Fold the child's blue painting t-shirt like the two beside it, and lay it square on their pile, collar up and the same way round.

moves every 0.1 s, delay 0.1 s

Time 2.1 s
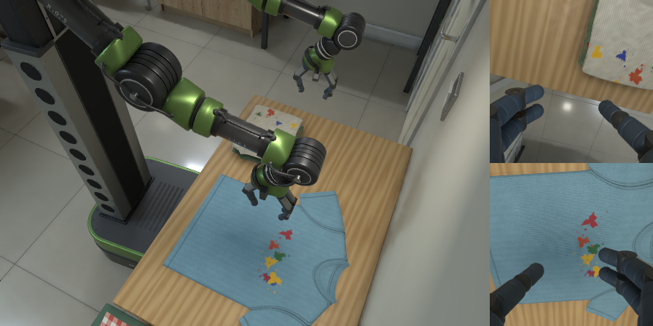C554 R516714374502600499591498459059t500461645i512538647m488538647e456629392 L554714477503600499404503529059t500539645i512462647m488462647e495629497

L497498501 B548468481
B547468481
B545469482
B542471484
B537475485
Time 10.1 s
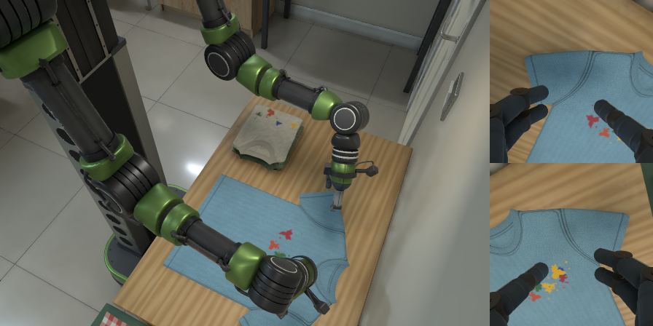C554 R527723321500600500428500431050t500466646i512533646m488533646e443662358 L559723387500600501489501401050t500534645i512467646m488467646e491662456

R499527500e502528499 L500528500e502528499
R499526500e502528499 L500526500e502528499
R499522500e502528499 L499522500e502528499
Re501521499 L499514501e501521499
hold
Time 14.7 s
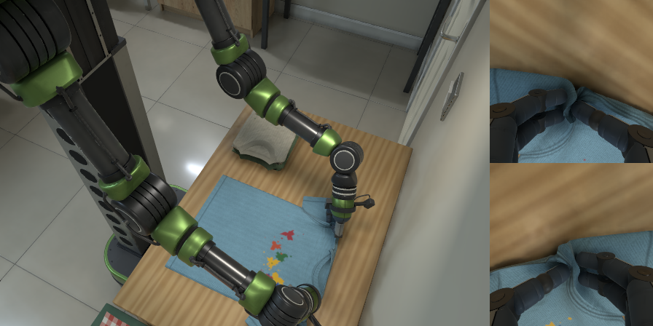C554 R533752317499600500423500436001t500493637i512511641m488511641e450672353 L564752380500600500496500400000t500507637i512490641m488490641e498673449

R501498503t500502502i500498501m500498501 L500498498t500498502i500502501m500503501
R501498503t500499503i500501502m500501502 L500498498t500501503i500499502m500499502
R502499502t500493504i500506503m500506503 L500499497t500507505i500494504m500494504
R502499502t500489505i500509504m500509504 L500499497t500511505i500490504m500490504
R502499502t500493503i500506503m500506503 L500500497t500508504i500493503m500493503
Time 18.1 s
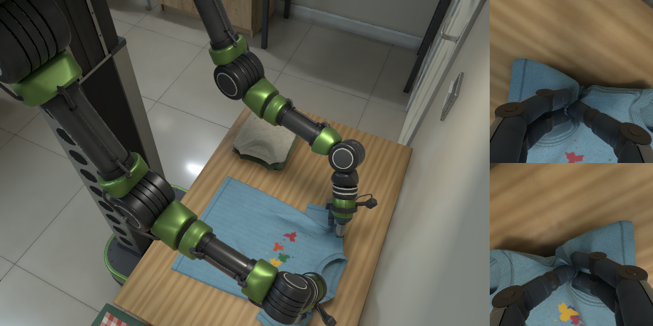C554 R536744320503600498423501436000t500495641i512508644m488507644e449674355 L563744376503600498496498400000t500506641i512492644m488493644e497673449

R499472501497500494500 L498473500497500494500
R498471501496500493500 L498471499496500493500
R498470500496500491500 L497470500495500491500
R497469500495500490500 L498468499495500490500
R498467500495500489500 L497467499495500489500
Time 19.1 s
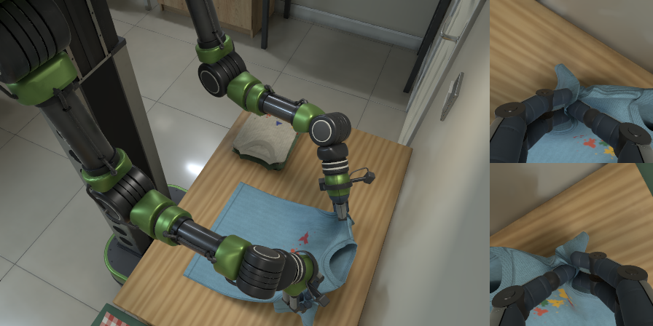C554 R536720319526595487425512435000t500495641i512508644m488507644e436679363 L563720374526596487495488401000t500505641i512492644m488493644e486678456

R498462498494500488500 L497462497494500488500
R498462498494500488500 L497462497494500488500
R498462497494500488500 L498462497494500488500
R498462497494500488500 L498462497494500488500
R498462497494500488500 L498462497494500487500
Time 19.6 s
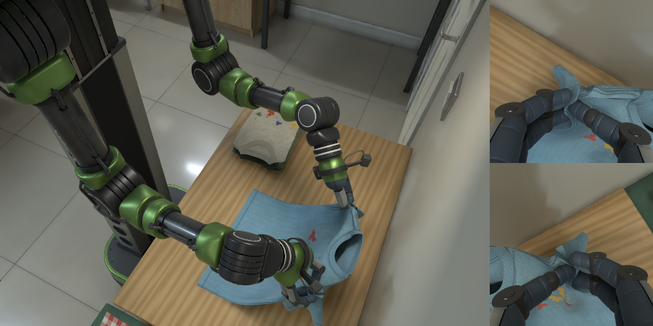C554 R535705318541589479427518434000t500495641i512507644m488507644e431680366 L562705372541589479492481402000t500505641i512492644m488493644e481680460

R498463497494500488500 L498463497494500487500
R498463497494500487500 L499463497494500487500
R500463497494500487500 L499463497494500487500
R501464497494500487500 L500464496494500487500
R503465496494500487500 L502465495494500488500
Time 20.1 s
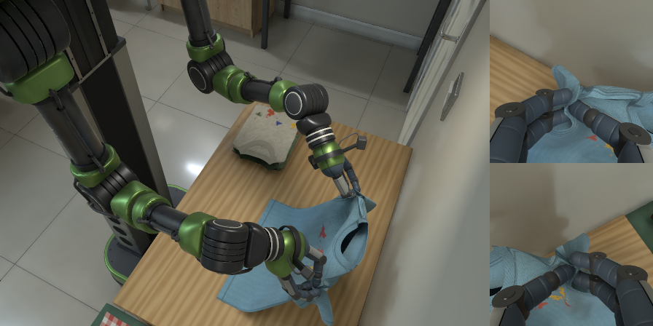C554 R535692317554580473430524432000t500495641i512507644m488507644e427681368 L562692371554580473489475404000t500505641i512492644m488493644e478681462

R504465495494500487500 L504465495494500488500
R505466495494500488500 L506466494494500488500
R506467494494500488500 L507466494494500487500
R507468494494500488500 L507467494494500488500
R508468493494500488500 L508468494494500488500
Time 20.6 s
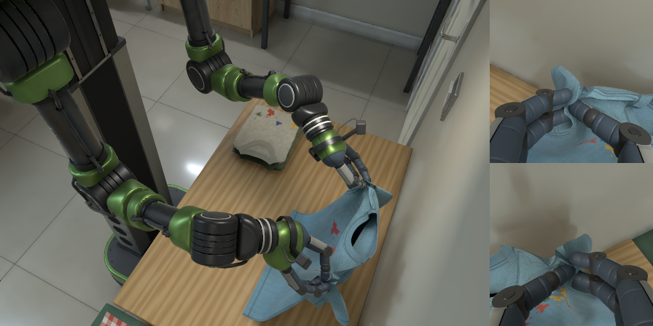C554 R538679314566568468435530430000t500495641i512507644m488507644e426681368 L564679368566568467484470406000t500505641i512492644m488493644e477681462

R509469493494500489500 L508469494494500489500
R509470493494500489500 L509471493494500489500
R509471494494500489500 L509472493494500489500
R509473494495500489500 L509473493495500490500
R509474494495500490500 L509474494495500490500
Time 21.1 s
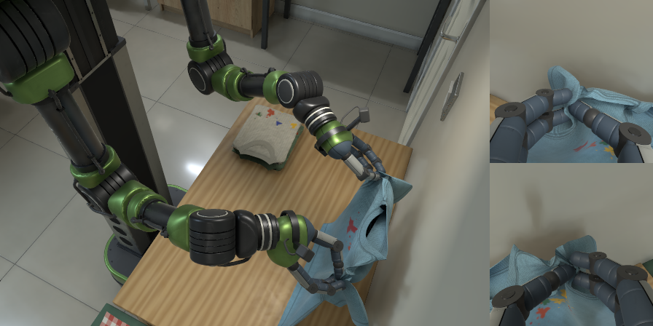C554 R542666311576553462440534427000t500495641i512507644m488506644e428681367 L568666365576553462479465409000t500505641i512492644m488493644e478680461

R509475494496500491500 L509475494495500490500
R509476494496500491500 L509477495496500491500
R509478494496500492500 L509479495496500492500
R508480495496500492500 L509480495496500492500
R507482495496500493500 L508481495496500493500
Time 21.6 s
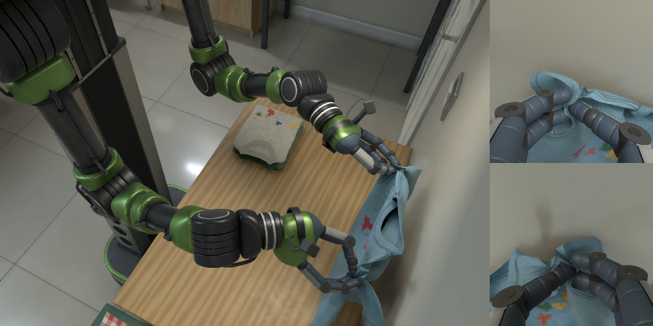C554 R546657308582541460445537425000t500495641i512507644m488506644e430680365 L572657362582541460475463411000t500505641i512492644m488493644e480680458

R506483496497500493500 L506483496497500493500
R504488497 L504488498
hold
hold
hold
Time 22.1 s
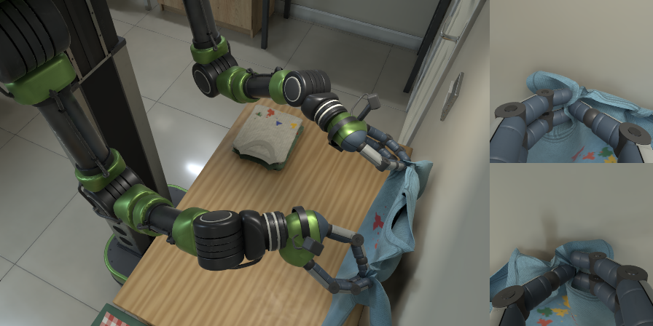C554 R548652306584534459447538424000t500495641i512507644m488506644e432680363 L575652361584534458472462412000t500505641i512492644m488493644e481679457

hold
L499499501
hold
hold
hold
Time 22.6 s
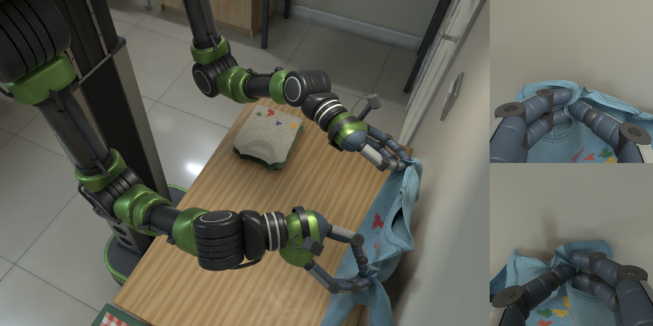C554 R548651306584534459447539424000t500495641i512507644m488506644e432680363 L575651361584534458472462412000t500505641i512492644m488493644e482679457

Ri500481490
hold
hold
hold
hold
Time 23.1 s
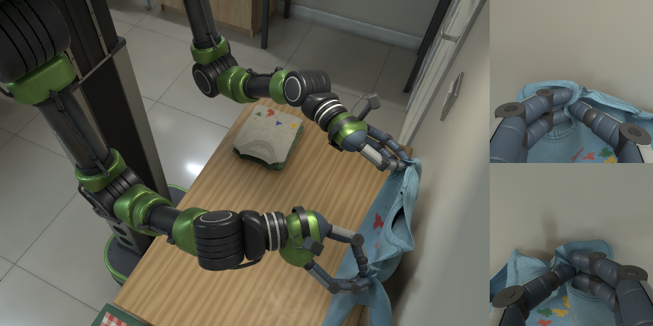C554 R548651306584534459447539424000t500495641i512507644m488506644e432680363 L575651361584534458472462412000t500505641i512492644m488493644e482679457

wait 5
R500499501
L500499501
R502499502 L501499501 B498499500
R503499502 L503499501 B497498500
R504498502 L504499501 B496497500
R504498501 L505498501 B496497500
R507499501 L507499501 B494497500
R509499501 L509499501 B493496500
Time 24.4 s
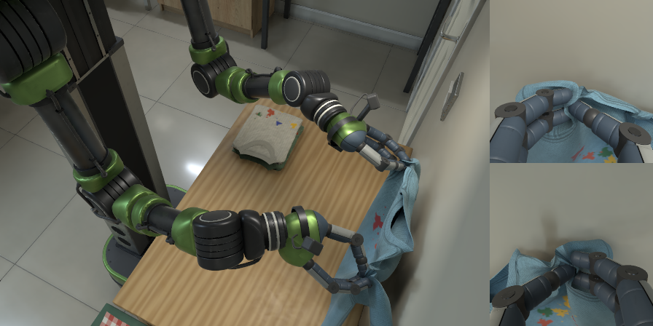C554 R548651306584534459447538424000t500495641i512507644m488506644e431680363 L574651360584534458472462412000t500505641i512492644m488493644e480679456

R510499502 L510499502 B492496501
R510499501 L511498502 B492495501
R512499501 L512499501 B491495500
R513499501 L514499501 B490494500
R515499501 L515499501 B490494501
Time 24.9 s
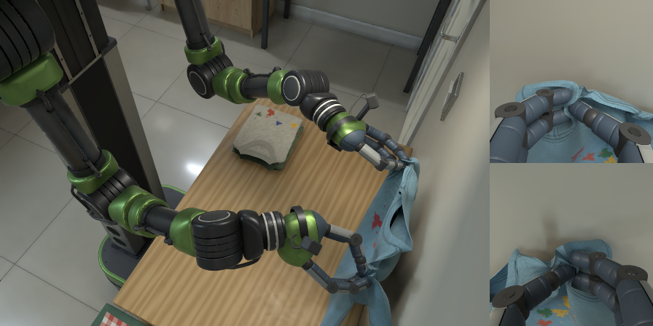C554 R547651306584534459447538424000t500495641i512507644m488506644e429679361 L574651361584534459472462412000t500505641i512492644m488493644e478678455

R516498502 L516499502 B489493501
R517499502 L517499502 B488493500
R517499501 L518499501500501500500 B487493500
R518498502499501500500 L518498501 B487492501
R519499502 L520499502 B487492501
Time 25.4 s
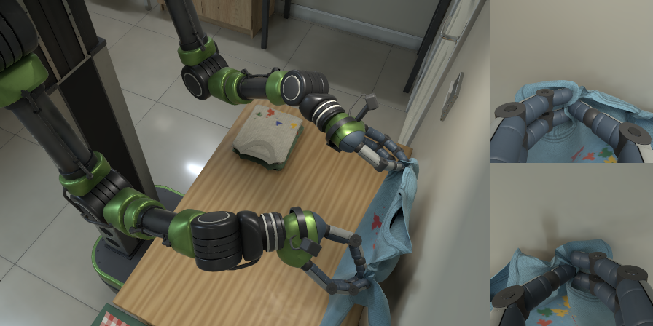C554 R547651306584534459447538424000t500495641i512507644m488506644e426678359 L574652360584534458472462412000t500505641i512492644m488493644e475677453

R520499502 L520499501 B486492501
R521499501 L521500501 B486492500
R521499502 L521499502 B485491501
R521499501 L521499501 B485491501
R521499501 L522499501 B485491501
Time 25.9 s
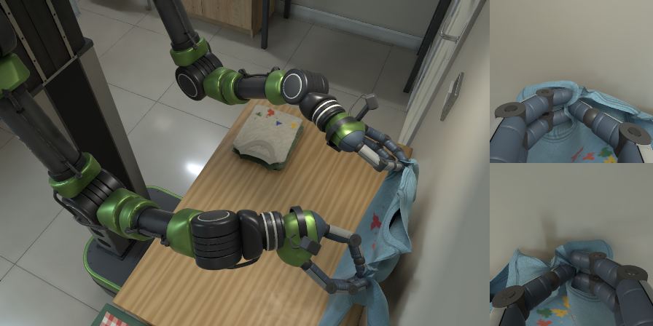C554 R547652306584534458447538424000t500495641i512507644m488506644e423676357 L573652360584534458472462412000t500505641i512492644m488493644e471675450

R521498502 L522498502 B485491500
R522499502 L523499502 B485491501
R522499502 L522499501 B485491501
R522498501 L522499502 B485491501
R521499502 L522499501 B485491500
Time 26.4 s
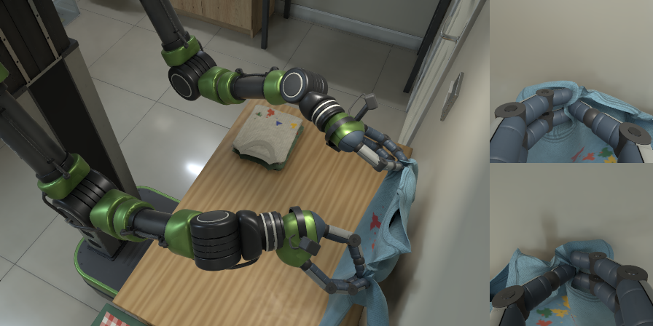C554 R547651306584534458447538424000t500495641i512507644m488506644e420673354 L573651360584534458472462412000t500505641i512492644m488493644e467672447

R521498501 L521499501 B486492500
R520499501 L521498501 B486492501
R520499501 L521499502 B486492501
R520500502500501500500 L520499502499501500500 B487492501
R519498502 L519498501 B487492500
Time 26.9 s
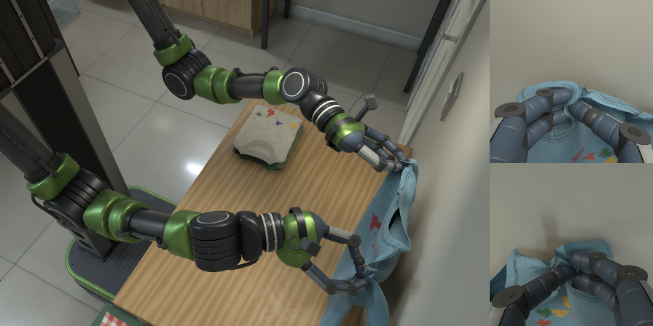C554 R547652306584534459447538424000t500495641i512507644m488506644e418670352 L573652360584534459472462412000t500505641i512492644m488493644e464669445

R518499502 L518499501 B488492500
R517499501 L518499501500500500500 B488493501
R515499501 L516499501 B489494501
R515499502 L516499502 B489494500
R514498502 L514499502 B491494500
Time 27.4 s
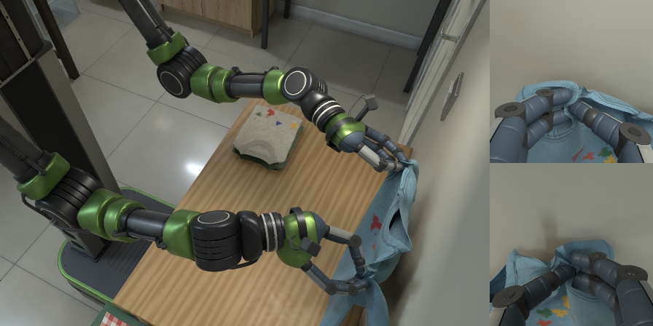C554 R547652306584534458447538424000t500495641i512508644m488506644e416666351 L574652360584534458472462412000t500505641i512492644m488493644e462666443

R513499502 L513499502 B491495501
R512499501 L512499501 B492495501
R511499501 L511499501 B493496500
R508498501 L509499501 B494496500
R507499501 L508498500 B495497500
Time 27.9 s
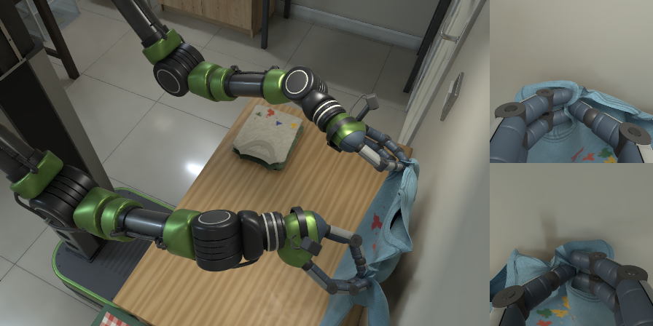C554 R547651306584534458447538424000t500495641i512508644m488506644e415663350 L574652360584534458472462412000t500505641i512492644m488493644e460663442

R506498501 L506499501 B496497500
R505499501 L504499501 B497498500
L503499501 B497499500
R502499501
hold
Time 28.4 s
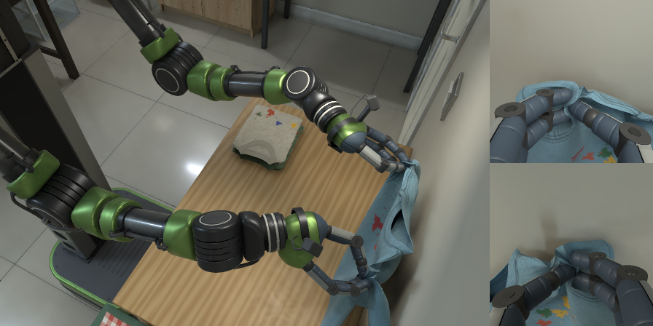C554 R548652306584534458447538424000t500495641i512508644m488506644e414662349 L574652360584534458472462412000t500505641i512492644m488493644e460661441

hold
hold
hold
hold
hold
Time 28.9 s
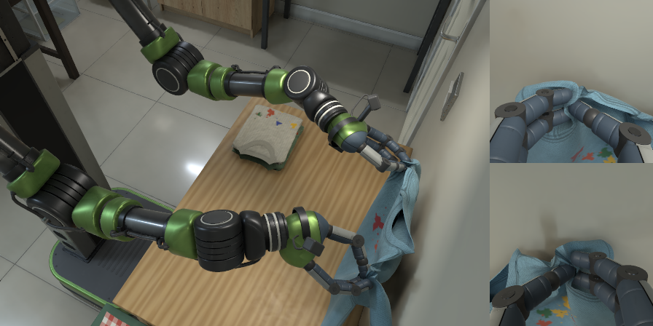C554 R548652306584534458447538424000t500495641i512508644m488506644e414662349 L575652360584534458472462412000t500505641i512492644m488493644e460661441

hold
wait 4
R497502502 L497502502
R495506503 L495506503
R494510504 L494510504
R493512504 L493512505
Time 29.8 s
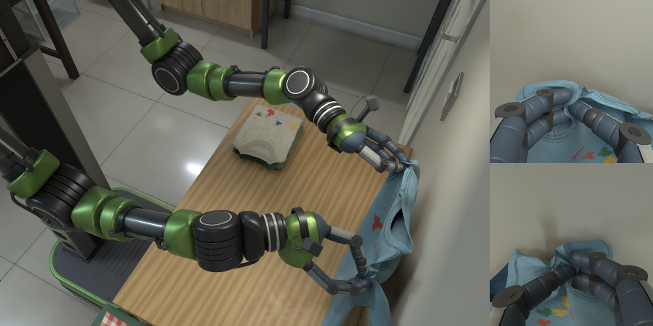C554 R548652306584534458447538424000t500495641i512508644m488506644e414662349 L574652360584534458472462412000t500505641i512492644m488493644e460662442

R492513505 L492514505
R491514505 L491514506
R489515506 L489515506
R488517506 L488517507
R487517507 L487517507
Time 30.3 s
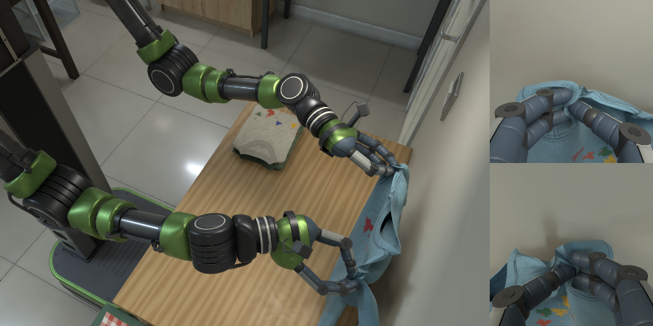C554 R544659308584534458447538424000t500495641i512508644m488506644e411665351 L571658362584534458472462412000t500505641i512492644m488493644e456665444

R487518507 L487518507
R486520508 L485520508
R484521508 L484521509
R482522509 L482522510
R480523510 L481523510500499500500
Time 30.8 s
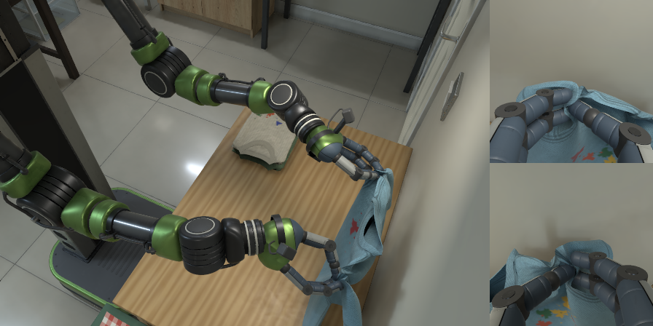C554 R540666311584534458447538424000t500495641i512508644m488506644e405669354 L566666365584534458472462412000t500505641i512492644m488493644e451669447

R479524511 L479524511
R477525512 L477525511
R475526512 L475526512
R474527513 L473527513
R472527514 L472528514
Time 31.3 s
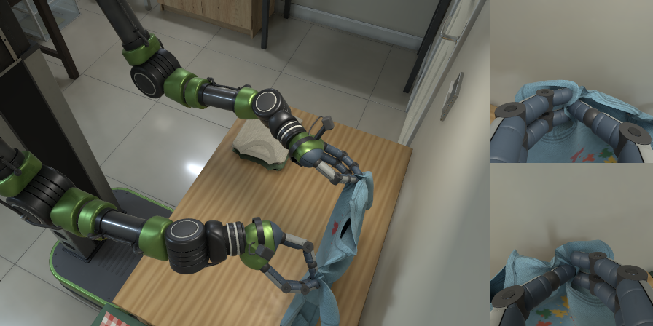C554 R531676315584534458447538424000t500495641i512508644m488506644e396674357 L558676369584535459473462412000t500505641i512492644m488493644e443674451

R471528515 L470528514
R469529515 L469529514
R468530515 L469529515
R468530515 L468530516
R467529515 L468529516
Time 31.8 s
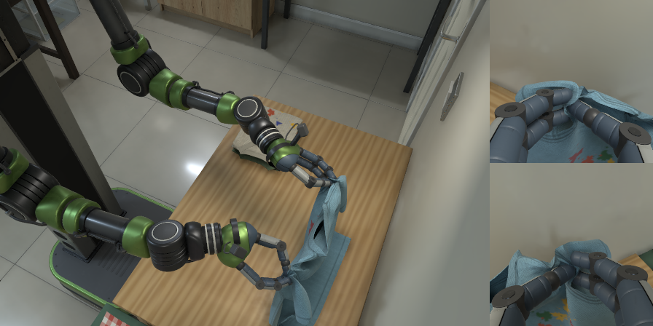C554 R520688320584534458447538424000t500495641i512508644m488506644e385679362 L547688375584534459473462412000t500505641i512492644m488493644e432679458

R467530516 L467530516
R467529516 L467530516
R467530516 L467530516
R467530516 L468530516
R468530515 L468530515
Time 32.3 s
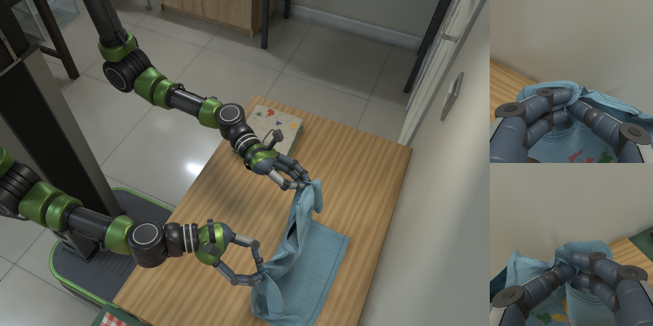C554 R508699326584534458447538424000t500495641i512508644m488506644e372681368 L534699381585534459473462412000t500505641i512492644m488493644e420681465

R468529515 L468530515
R468529515 L468530516
R468530516 L468530516
R468530516 L468530516
R468530516 L468530516
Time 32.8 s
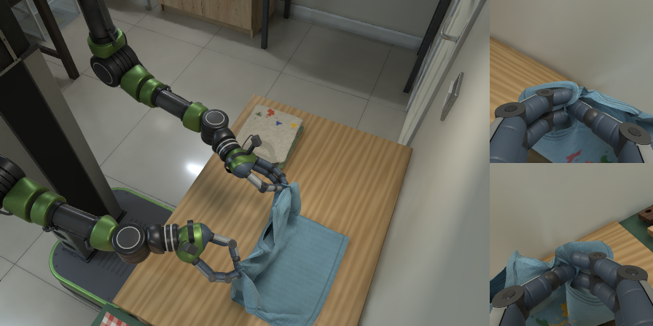C554 R496711332584534458447538424000t500495641i512508644m488506644e361682372 L522711386584534459473462412000t500505641i512492644m488493644e410682471

R468530515 L468529516
R468530515 L468529516
R469528515 L469528515
R469527515 L469527515
R470526515 L470526515
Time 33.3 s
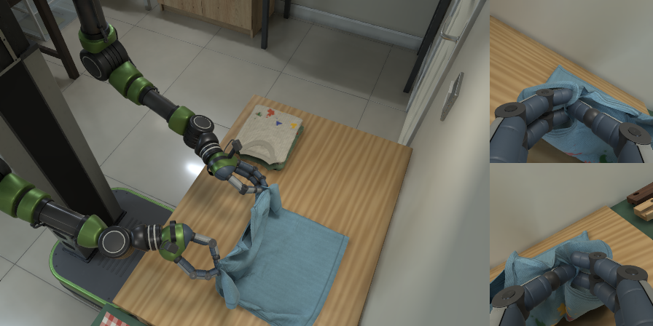C554 R484723338584534458447538424000t500495641i512508644m488506644e351682376 L510723392584534459473462412000t500505641i512492644m488493644e401682477

R470524514 L471524514
R472522514 L472522514
R472521513 L473521514
R474519513 L474519513
R474518512 L474518512
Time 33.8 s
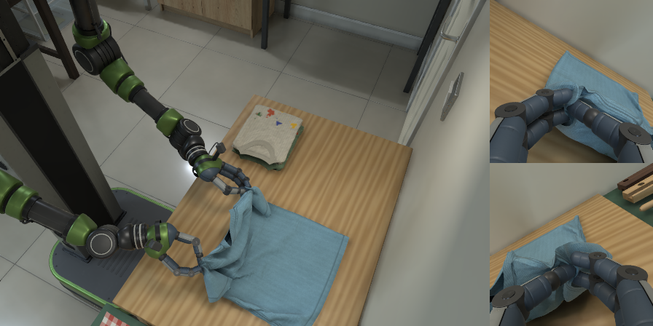C554 R473732343584534458447538424000t500495641i512508644m488506644e344681378 L499732398585534459473462412000t500505641i512492644m488493644e395681481

R475517512 L475517512
R476515511 L476515512
R478514511 L478515511
R479513510 L479513510
R480513510 L480513510
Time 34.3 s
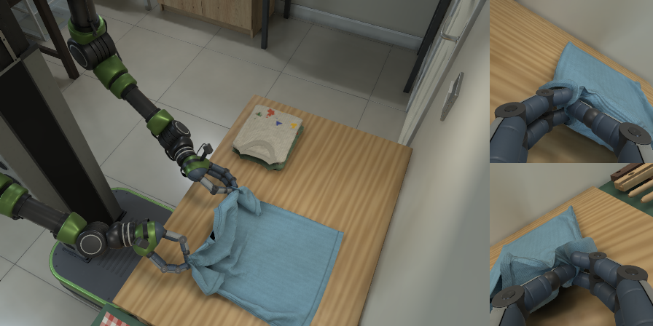C554 R464738348584534458447538424000t500495641i512508644m488506644e338680379 L490738402585534459473462412000t500505641i512492644m488493644e391680485

R481512510 L481511510
R482510509 L482510509
R482509508 L483510509
R483509507 L483509508
R485508507 L485508507
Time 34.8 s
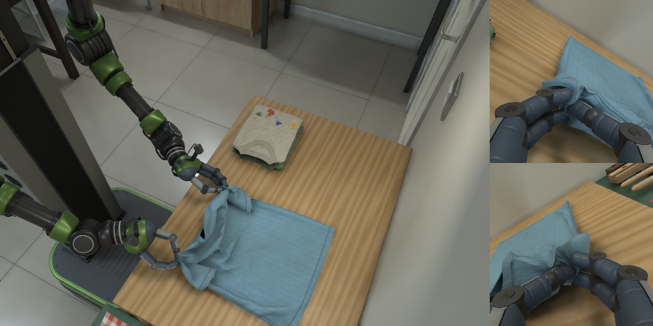C554 R456743351584534458447538424000t500495641i512508644m488506644e334678380 L483743406584534459473462412000t500505641i512492644m488493644e389679489

R487507507 L486507507
R488506506 L488506506
R491504505 L491504505
hold
hold
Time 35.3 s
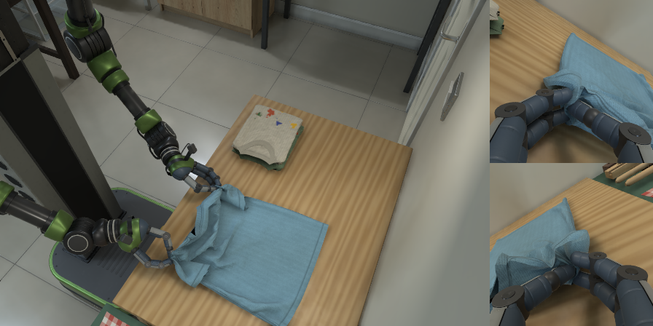C554 R452745354584534458447538424000t500495641i512508644m488506644e332678380 L478745408584534459473462412000t500505641i512492644m488493644e388678491

R499500500 L499500500
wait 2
R499500499499499500500 L500500501501501499500
R497500499498499501500t500513493i500487494m500488494 L500500503502501499500t500486493i500512495m500511495
R496500498497498501500t500499501i500500499m500501500 L500500504503501498500t500501501i500500499m500499500
R496499498497498502500t500489504i500508502m500509502 L499499505504502498500t500511504i500492502m500491502
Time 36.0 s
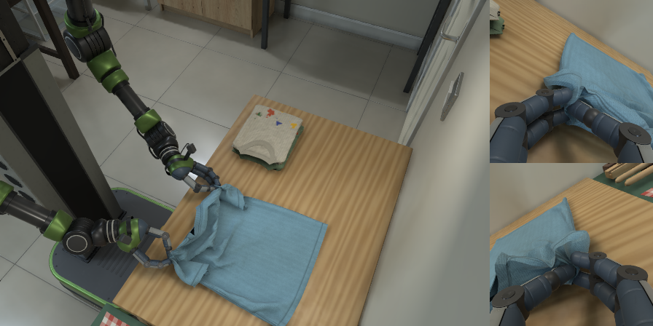C554 R451746353584534459447537424000t500495641i512508644m488506644e331677380 L478746408584534459472463412000t500505641i512492644m488493644e387678491

R496499497496498502500t500483504i500513502m500514502 L499499505504502498500t500517504i500487502m500486502
R496499497496498502500t500486504i500510502m500510502 L499499505504502498500t500513503i500490502m500490502
R496499497496498502500t500489501i500510501m500510501 L500499505504501498500t500511501i500490501m500490501
R496500497496499502500t500496500i500504500m500505500 L500500505504501498500t500504500i500495500m500496500
R496500497496499502500t500495500i500506500m500507500 L500500506504501498500t500506500i500494500m500494500
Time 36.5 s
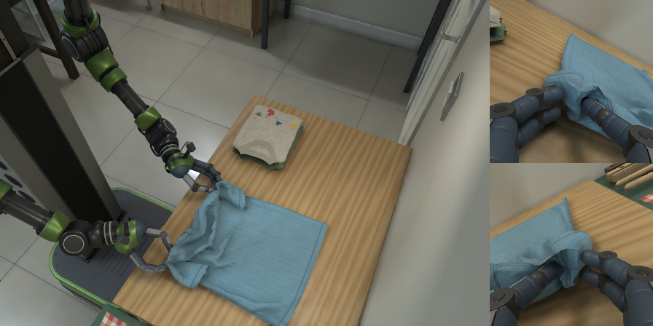C554 R450745352585534459449532420023t500479646i512520647m488519647e331677382 L478745410584534459469468410023t500521645i512481646m488481647e385677491

R495500498496499502500m500504500 L499500506504502498500
R495499497496498502500t500494500i500506500m500506500 L499499505504502498500t500506500i500494500m500494500
R495499497496498502500t500496500i500504500m500503500 L499499505504502498500
R496499497496498502500t500494500i500506500m500506500 L500499505504502498500t500505500i500494500m500494500
R496500498i500504500m500504500 L499500505504501499500m500496500
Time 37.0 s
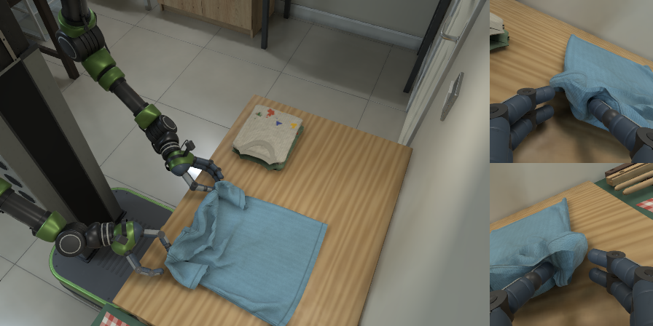C554 R448745351584534459449526418038t500472646i512527647m488527647e330676385 L478745412585534459466474410039t500529645i512473646m488473647e383677491

R494500500498499502500 L497500505503501500500
R491500503 L492500505502500501500
R488499505500500503500 L488499506502500502500
R486499507501500504500 L485499507502500503500
R484498508502500504500 L484498507502500504500
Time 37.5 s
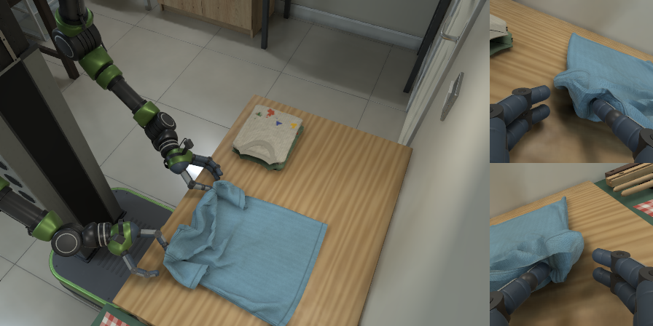C554 R445745351584536459450523417046t500468646i512531647m488531647e328676386 L476745414584536459466477409046t500532645i512469646m488469647e380676492

R483499508502500505500 L483499508502500505500
R482499508503500505500 L483499509502500505500
R482499508503500505500 L483499509502500505500
R482499507503500505500 L483499510503500505500
R483498506503500506500 L484498510503500506500
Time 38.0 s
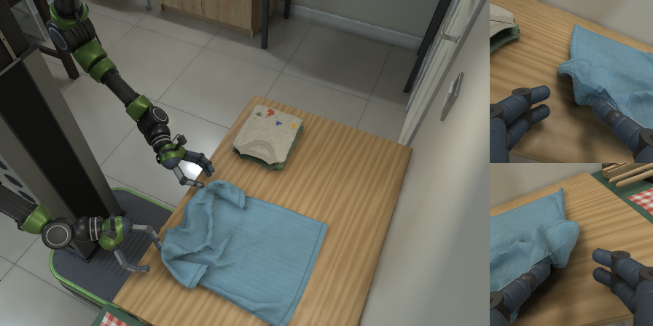C554 R440745354582541460448522417046t500468646i512531647m488531647e322673389 L470745417582541460467478408046t500532645i512469646m488469647e376673497

R483498506503500506500 L485498510503500506500
R485497505503500507500 L487497509503500507500
R485494505503499509500 L488494509505501508500
R487490503504498511500 L490490509507502510500
R488483502504498513500 L492483509508502512500
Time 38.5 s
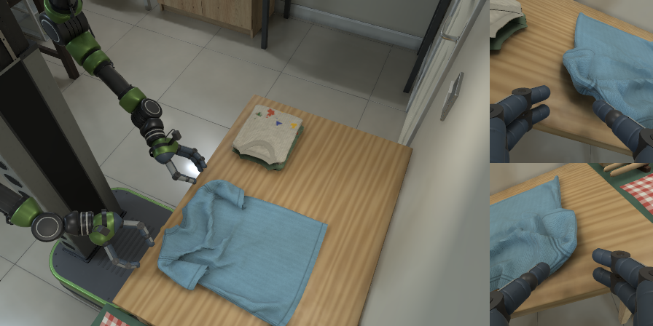C554 R432744357578551462447521418046t500468646i512531647m488531647e317669393 L464744421578550462468479408046t500532645i512469646m488469647e371669501

R489478500505498514500 L494477509508502512500
R489472498504499515500 L495472510509501512500
R490469497504499514500 L496470510509501512500
R491468496504499513500 L497469510508501511500
R492469496504499512500 L498469509507501511500
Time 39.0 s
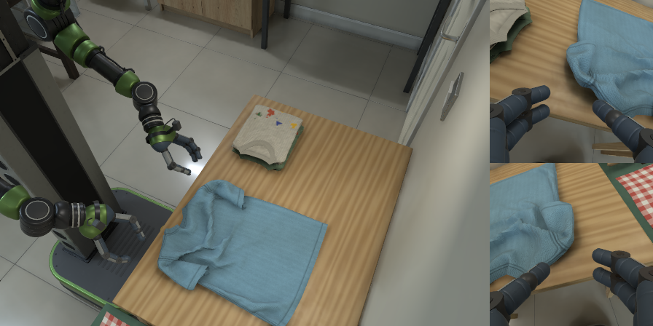C554 R428737357569564467446516418046t500468646i512531647m488531647e313665400 L461737424569564465468484407046t500532645i512469646m488469647e362665500

R493471496503499511500 L499471508507501510500
R494474496503499510500 L500474507506501508500
R496482497 L500482505
L500490503502500503500
hold
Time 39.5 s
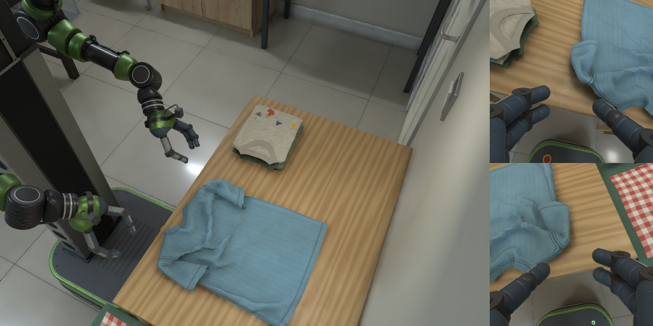C554 R425725356559576472445512417046t500468646i512531647m488531647e314664404 L460725427559576471469488406046t500532645i512469646m488469647e358663496

hold
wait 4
R501500499 L501501499
R502501499
hold
hold
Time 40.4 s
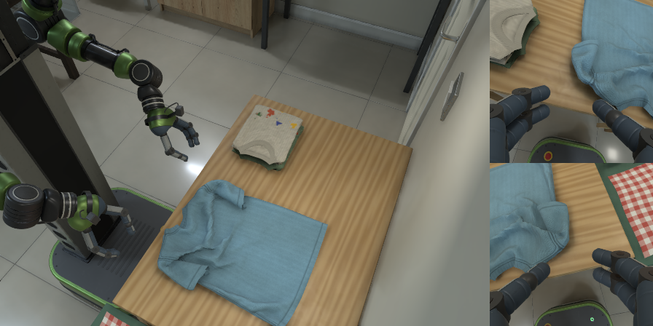C554 R425725356558577472445512417046t500468646i512531647m488531647e314664404 L460725428558576472469489406046t500532645i512469646m488469647e358663496

R501500500
hold
hold
R505500498500499502500t500504500i500496500m500496500 L505500497502501502500t500496500i500504500m500504500
R509500497501498505500t500512500i500488500m500488500 L509500494503502504500t500488500i500512500m500512500
R514500495502497507500t500512500i500488500m500488500 L513500491505503506500t500488500m500512500
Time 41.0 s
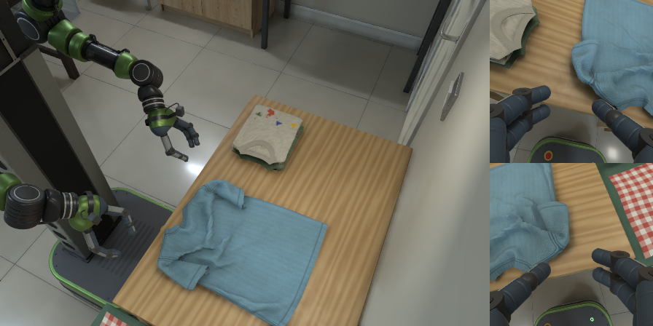C554 R426725356557577472445511417042t500470646i512529647m488529647e314664404 L460725427557577472469489406042t500530645i512471646m488471647e358664496

R517500494502496509500t500513500i500488500m500488500 L515500490506504507500t500488500i500512500m500512500
R519500493502496510500t500505499i500497499m500497499 L517500489506504508500t500497499i500503499m500503499
R520500492503496511500t500514494i500489496m500489496 L518500489507504509500t500487495i500510497m500510497
R521501492503495512500t500503499i500498499m500498499 L519501488508505510500t500498500i500502500m500501500
R522501492503495513500t500510496i500492498m500492498 L520501487508505510500t500490497i500508498m500508498
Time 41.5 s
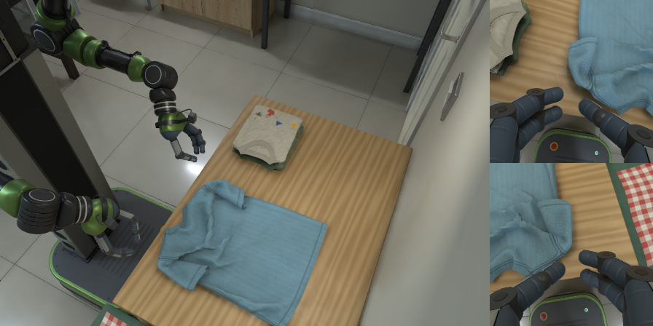C554 R432725353549584477448507415009t500488643i512514645m488514645e321671396 L466725423548584476465493407011t500514643i512485645m488485645e367670492

R524501491503494514500t500496503i500501502m500502502 L521501487509506511500t500503503i500499502m500500502
R524502491504494514500t500502500i500498500m500498500 L522502486509506511500t500496499i500504499m500504499
R524502491504494515500t500509496i500492497m500492497 L522503486509506512500t500488494i500510496m500510496
R524503491504494515500t500497502i500501501m500501501 L523503487509506512500t500503501i500499501m500498501
R525503491504494515500t500494503 L522503487509506512500
